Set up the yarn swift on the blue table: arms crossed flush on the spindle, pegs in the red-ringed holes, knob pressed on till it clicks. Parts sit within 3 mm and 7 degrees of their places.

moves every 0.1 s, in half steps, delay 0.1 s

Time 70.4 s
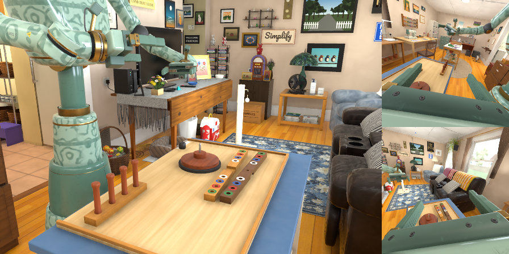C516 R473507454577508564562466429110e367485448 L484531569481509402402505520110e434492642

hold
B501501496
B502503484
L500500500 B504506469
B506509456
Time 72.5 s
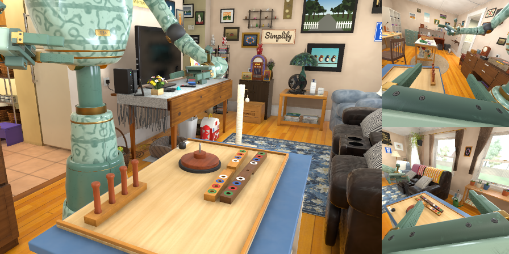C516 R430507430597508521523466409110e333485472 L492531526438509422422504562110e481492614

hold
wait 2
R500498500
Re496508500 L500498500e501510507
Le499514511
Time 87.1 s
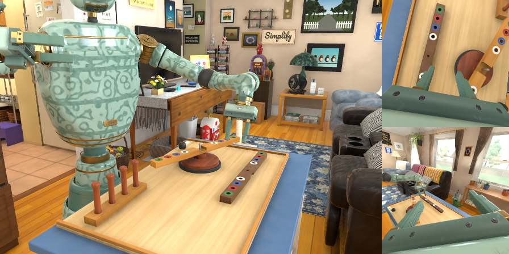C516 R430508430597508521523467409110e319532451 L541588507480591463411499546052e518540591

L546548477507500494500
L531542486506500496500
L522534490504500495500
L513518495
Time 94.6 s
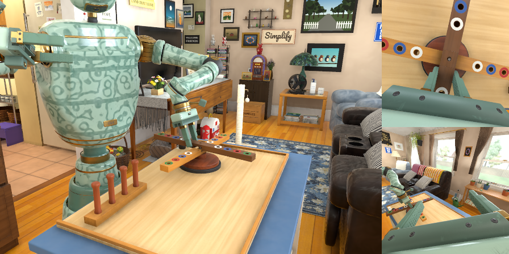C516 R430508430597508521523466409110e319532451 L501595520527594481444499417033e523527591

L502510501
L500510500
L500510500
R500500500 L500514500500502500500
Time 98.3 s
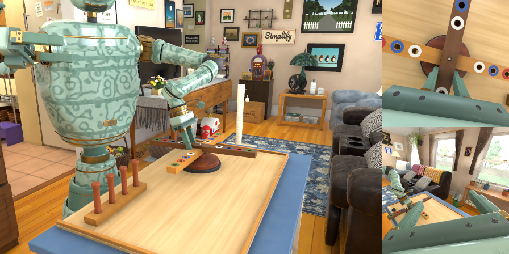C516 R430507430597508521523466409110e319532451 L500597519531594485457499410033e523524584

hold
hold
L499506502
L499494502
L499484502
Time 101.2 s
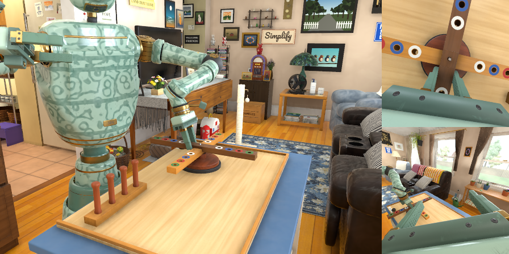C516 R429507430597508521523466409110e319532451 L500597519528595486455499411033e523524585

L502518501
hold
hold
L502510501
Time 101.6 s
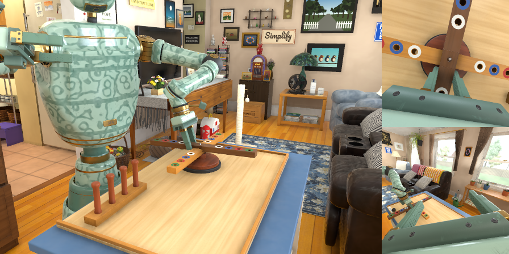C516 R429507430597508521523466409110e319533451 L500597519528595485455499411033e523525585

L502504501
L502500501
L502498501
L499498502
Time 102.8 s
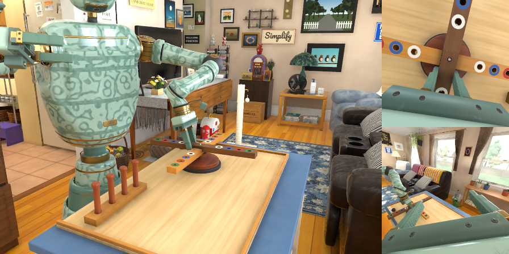C516 R430507430597508521523466409110e319532451 L500597519526596486455499411033e523524585

L496502500
hold
L497504501e500496496
L499506502
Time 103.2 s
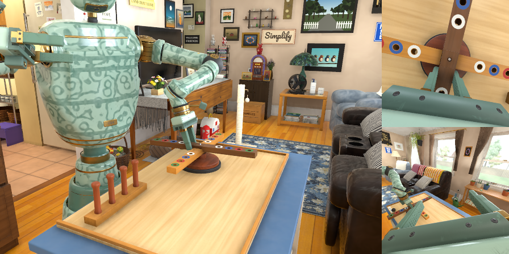C516 R430507430597508521523466409110e319532451 L500597519527595486456499410033e523525585

L499508502
L499512502
L499516502
hold
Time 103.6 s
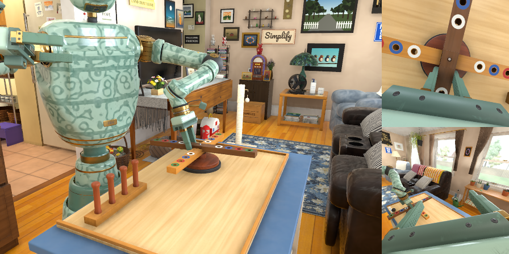C516 R430507430597508521523466409110e319532451 L500597519527595485455499410033e523524585

hold
L499506502
L499494502
L499484502
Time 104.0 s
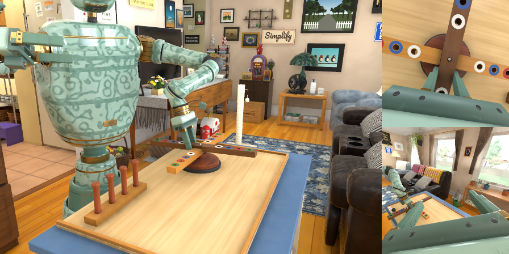C516 R430508430597508521523467409110e319533451 L500597519527595486455499411033e523524585

L497474501
L497472501
L500472500
L500474500
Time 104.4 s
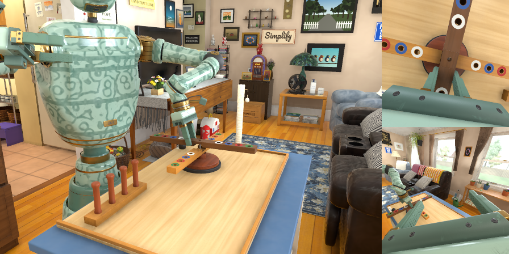C516 R430507430597508521523466409110e319532451 L500592519526596486455499411033e523521585

L500476500
L500484500
hold
hold
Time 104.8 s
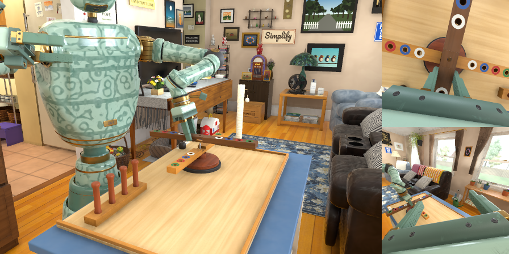C516 R430507430597508521523466409110e319532451 L500589519526596486455499411033e524519586

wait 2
L499512502503500504500
L499524502503500508500
L499522502502500505500
L500514500
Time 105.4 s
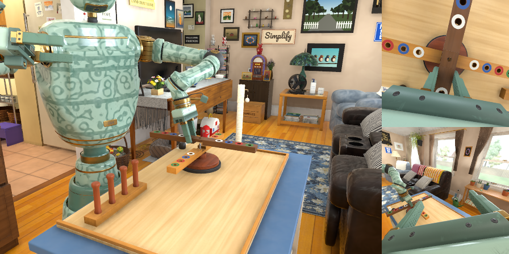C516 R430507430597508521523466409110e319532451 L500592519523597488455499411033e524521586

L498512499
L500512500
L502510501
L503508504
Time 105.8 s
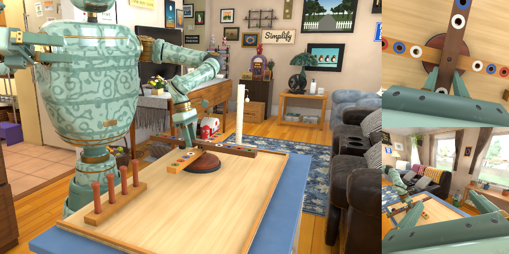C516 R430507430597508521523466409110e319532451 L500595519523597488455500411033e523523586

L501508503
L500510500
L500512500
L500512500
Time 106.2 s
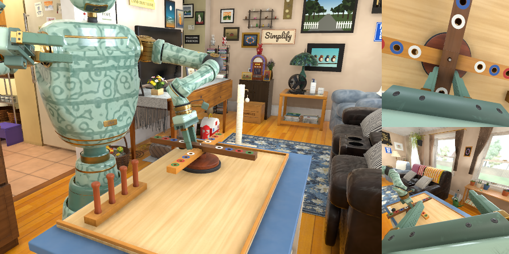C516 R430507430597508521523466409110e319532451 L500597519523597488455500411033e523524586

L502516501
L502518501
L502520501
hold
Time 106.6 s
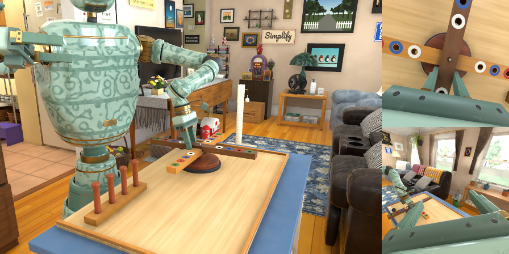C516 R429507430597508521523466409110e319532451 L500597519524596487455499411033e523524586

hold
hold
L502510501
L502504501
L502500501
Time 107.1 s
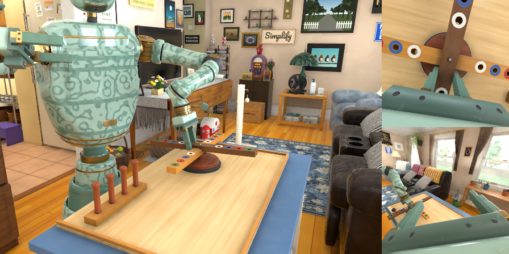C516 R429507430597508521523466409110e319533451 L500598519524596487455499411033e523524586

L502498501
L498498504
L496498505
L493498501
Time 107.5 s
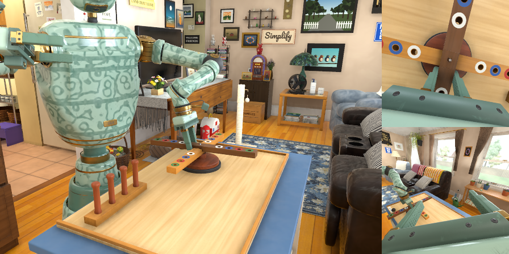C516 R430507429597508521523466409110e319532451 L500598519523597488455499411033e523524586

L493498497
L496500494
L502500496
L504500500
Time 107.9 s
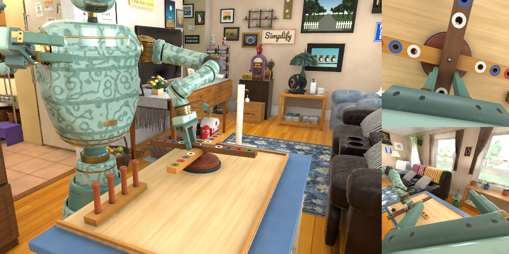C516 R430507430597508521523466409110e319532451 L500598519523597488456500410033e523524585

L505500504
L499502502
L496502500
hold
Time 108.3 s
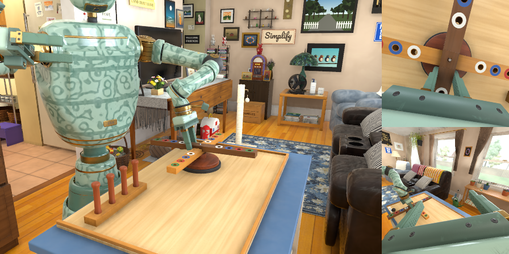C516 R430507430597508521523466409110e319532451 L500598519523597488455499411033e523524586

L497504501
L499506502
L499510502
L499514502
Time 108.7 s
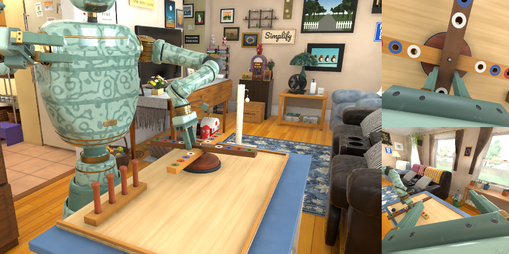C516 R430507430597508521523466409110e319532451 L500598519523596487455499411033e523525586

L499516502
hold
hold
L499508502
L499500502
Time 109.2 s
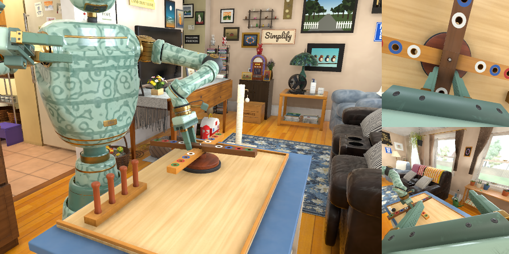C516 R430507430597508521523466409110e319532451 L500598519524596487455499411033e523525586

L499498502503500504500
L497494501504500506500
L498494499504500506500
L498492499502500505500
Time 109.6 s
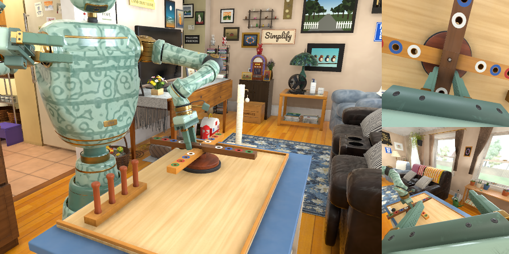C516 R430507430597508521523466409110e319532451 L500597519520597490455500411033e523524586

L500494500
hold
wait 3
L499500502
hold
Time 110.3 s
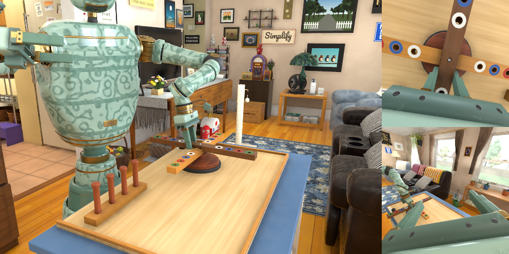C516 R430507430597508521523466409110e319532451 L500597519518598490455499411033e523524586

hold
hold
L499500502
L499502502
L500504500
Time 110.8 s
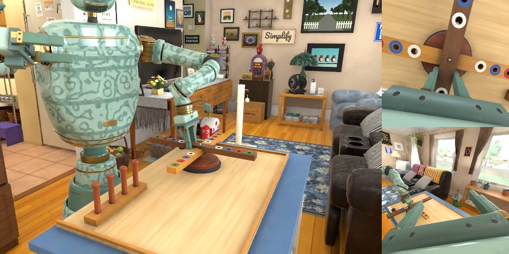C516 R430507430597508521523466409110e319532451 L500597519518598490455499411033e523524586

L500504500
L497506501
L497508501
hold
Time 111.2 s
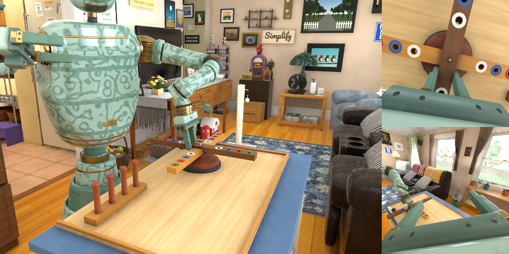C516 R430507430597508521523466409110e319532451 L500598519519598490455500411033e523524586

hold
L499498502
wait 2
L500502500
L500504500500498500500
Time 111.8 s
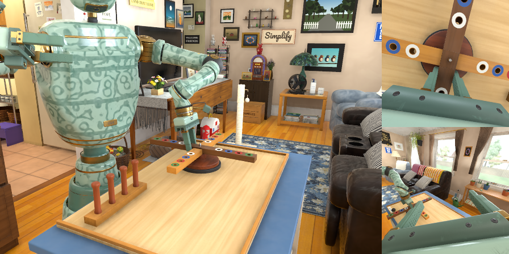C516 R430507430597508521523466409110e319532451 L500599519518598490455499411033e523525586

L500504500500496500500
hold
L500500500
L500500500500500500519
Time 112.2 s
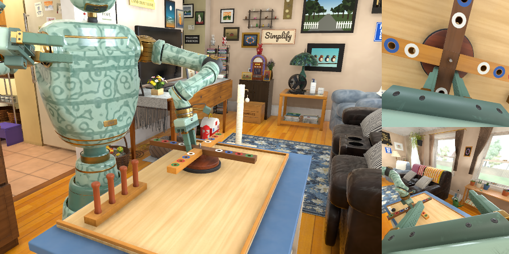C516 R430507430597508521523466409110e319532451 L500600519518598491457499410033e523526586

hold
hold
hold
L497496501
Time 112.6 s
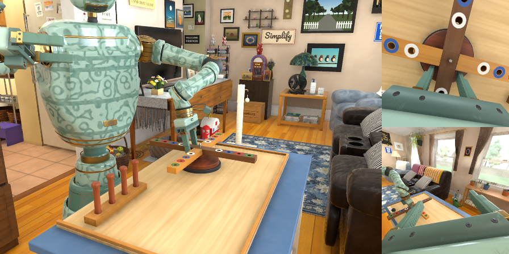C516 R430508430597508521523466409110e319532451 L500600519518598491457499410052e523526586

L489476506
L477456507e505468494
L459448498498506499500e502468481
L445448481497516496500
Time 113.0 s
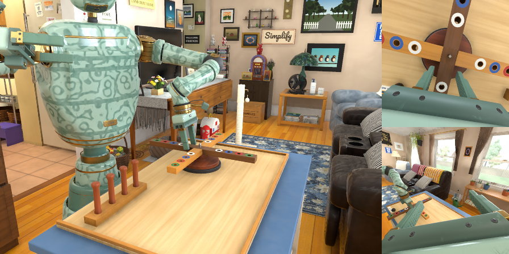C516 R430507430597508521523466409110e319532451 L498595520518598490457499410052e523523585

L443468456494524495500
L447488433492530494500
L450498423492534494500
L452498422492536494490
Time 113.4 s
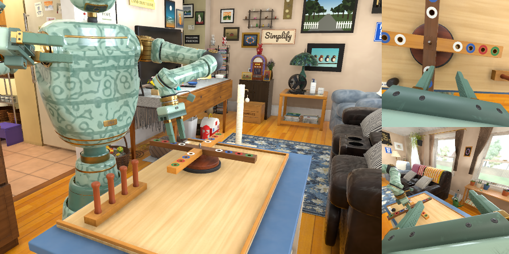C516 R430508430597508521523466409110e319532451 L486588511520597483442497418052e521520574

L450498423490536493500
L450498423490534493500
L450500423490534493500
L450498423490534493500
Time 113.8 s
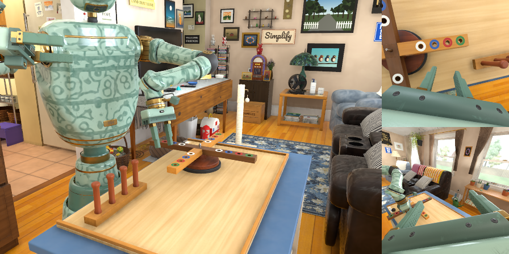C516 R430507430597508521523466409110e319532451 L475588494519594472423496437042e514521560

L450498423490536493500
L451498426490534493500
L454498432492532494500
L460498439492528494500
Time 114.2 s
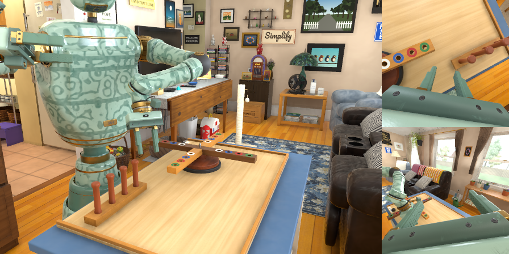C516 R430508430597508521523466409110e319532451 L464588477515591461409497459042e506522548

L469500452493522497500
L479500466495516497500
L489498481
hold
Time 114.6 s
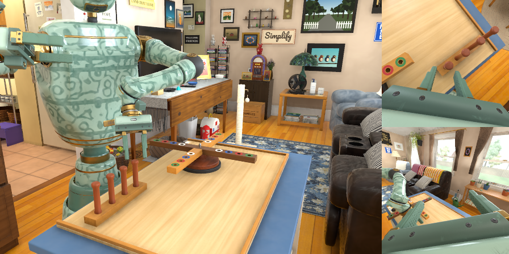C516 R430508430597508521523466409110e319532451 L457588466511589455403499476042e500523542

hold
hold
hold
L502518492500502500500
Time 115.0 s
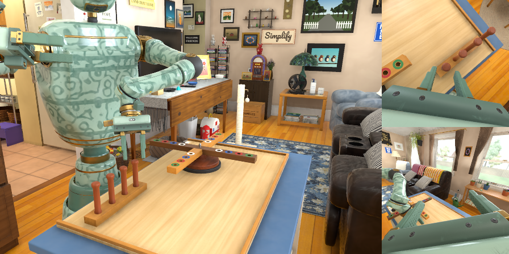C516 R430507430597508521523466409110e319532451 L456587465510588454403499476042e499523541

L504536482
L506544478
L505544480
L505542485
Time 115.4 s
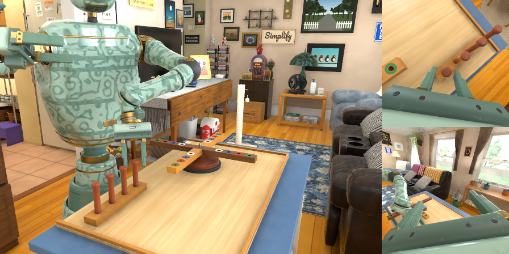C516 R430508430597508521523467409110e319532451 L457594462510589455403499477042e497527540

L502538490
L501534494
L502528496
L501516498
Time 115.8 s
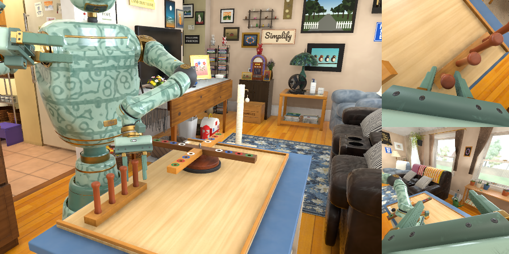C516 R430508430597508521523466409110e319532451 L458603459510589455403499477042e493533540

hold
hold
L499498502499500502460
L500498500500500500460
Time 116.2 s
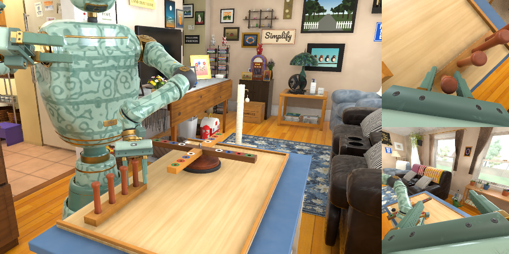C516 R430507430597508521523466409110e319532451 L458605459510588454403499477042e493535540

L500498500500500500466
hold
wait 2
L499496502
L499476502
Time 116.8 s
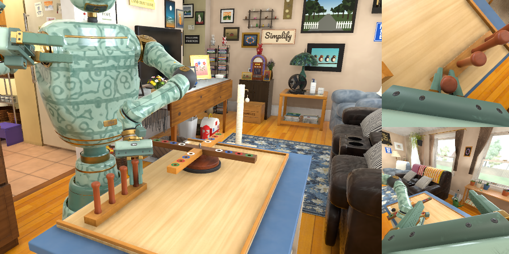C516 R430508430597508521523466409110e319532451 L458605459509588454403499477015e493535540

L502456501
L505446503500502500500
L513442506
L526436515500504500500e535452514
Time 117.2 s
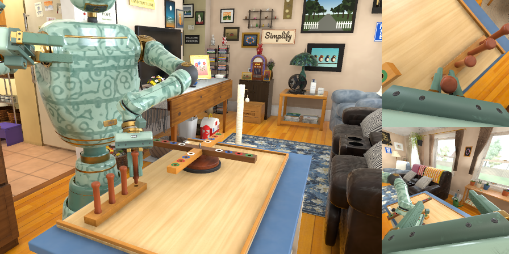C516 R430507430597508521523466409110e319532451 L458597459509588454403499478015e495530540

L545432521500506500500
L565440531502510501500
L582454538502514501500
L593476541500514500500
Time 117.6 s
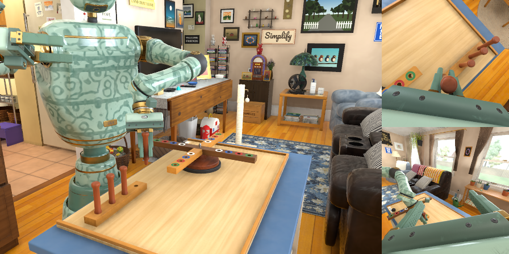C516 R430508429597508521523467409110e319533451 L468583463507588454402499482015e505520546

L599494544500514500500
L600502547500516500500
L598504546500516500500
L596504545500514500500
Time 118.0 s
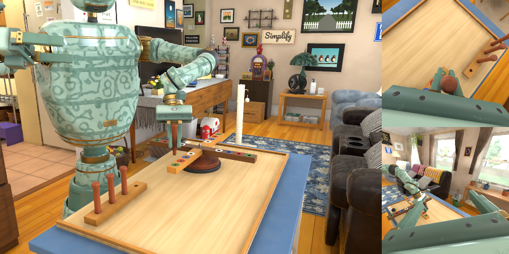C516 R430508430597508521523467409110e319533451 L489581473502588453400499494015e517518564

L598502546502514501500
L600502547502514501500
L598502546500514500500
L596504545501516498500
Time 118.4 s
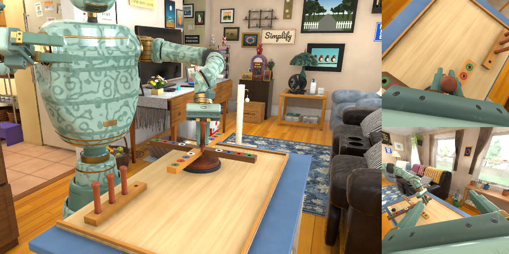C516 R430507430597508521523466409110e319533451 L511581483496588453400498505015e523517579

L596504545501516498500
L589502542500514500500
L578502536500512500500
L554512525500508500500
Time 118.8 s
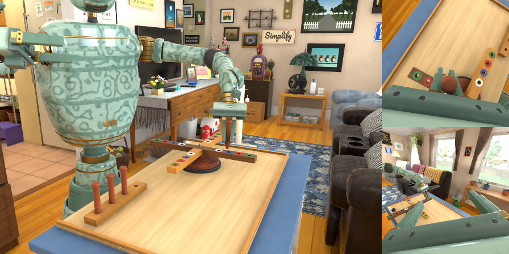C516 R430507430597508521523466409110e319532451 L532582492491588454401498516015e524518587

L533520515501506498500
L514514507
hold
hold
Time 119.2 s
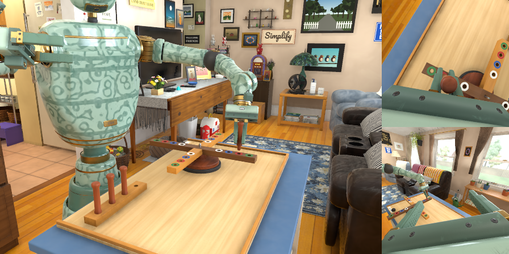C516 R430508430597508521523467409110e319532451 L540585496489588454402499521015e524520588

L498504499498500499500
L500510500
L500510500498498499500
L498508499
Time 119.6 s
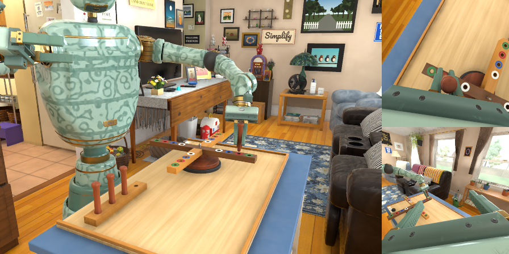C516 R430508430597508521523466409110e319532451 L540586496489588454402499521015e524520588

L499506502
L499506502
L499506502
L500504500
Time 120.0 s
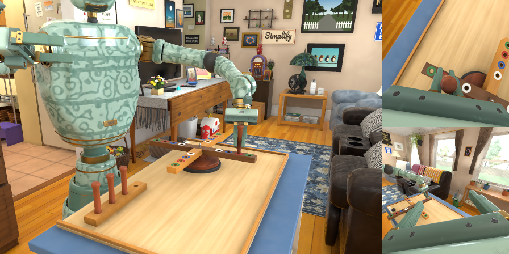C516 R430507430597508521523466409110e319532451 L540588496490588453402500520015e524521588

L500504500
hold
L499502502
L499502502
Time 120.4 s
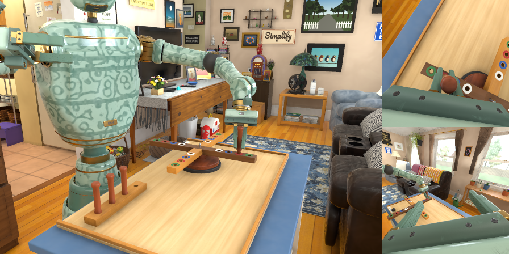C516 R430508430597508521523466409110e319532451 L540589496490588453402500520015e524522588

hold
hold
hold
L500502500
L500506500
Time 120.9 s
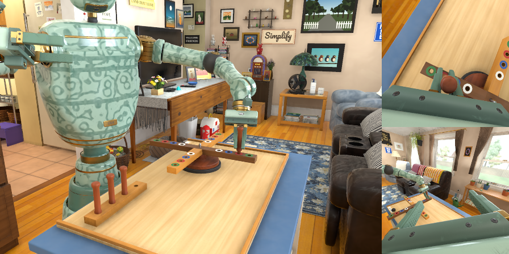C516 R430507430597508521523466409110e319532451 L540590496490588453402500520015e524522588

L498508499
L497508501
L499508502
L500506500
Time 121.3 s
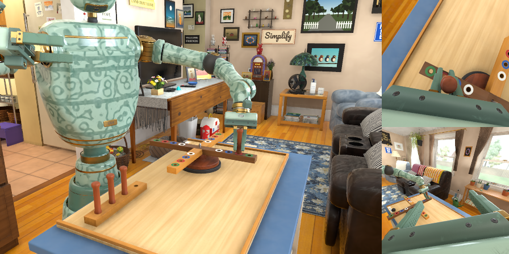C516 R430508430597508521523466409110e319532451 L540592496490588453402500520015e523523588

L500504500
hold
hold
hold
R503524499501502507460 L500498500500500500527
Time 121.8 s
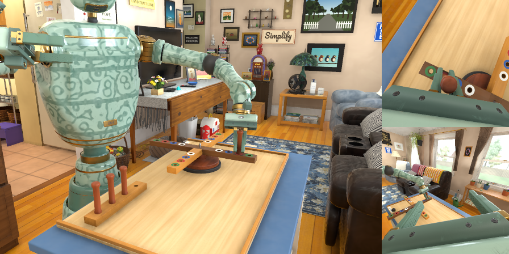C516 R430507430597508521523466409110e319532451 L540593496490588453402500520015e523524587

R506550496503506517460 L500494500
R509570495505510527460 L497472501
R511582496505512531472 L499446502
R511590496504512533500 L498422504
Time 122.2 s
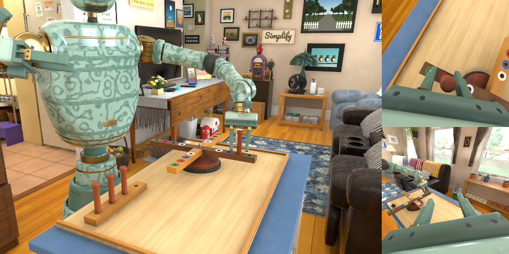C516 R431517429597519517523471407053e317529451 L540590496490588453402500520042e524522588

R511594496506512534500 L491408509499502502500
R509592495506512534500 L476408522496502503500e507452541
R509590495506512534500 L462418538493502501500e505458560
R508592497505514536500 L447436552490504502500
